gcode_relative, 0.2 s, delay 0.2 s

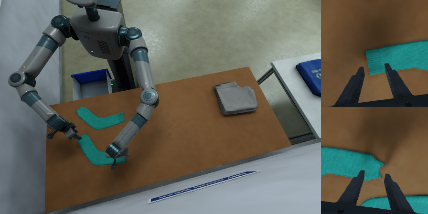R 695 -54 894, 4 5 -100, -64 -77 -7, 50. L 775 279 895, 2 -7 -100, 26 -96 7, 50. Base. Camera 847 528 2034, -39 -4 -92, -18 98 4

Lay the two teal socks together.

T1 G91 G1 X0.2 Y0.3 Z-17.9
T2 G91 G1 X0.4 Y-0.2 Z-17.7
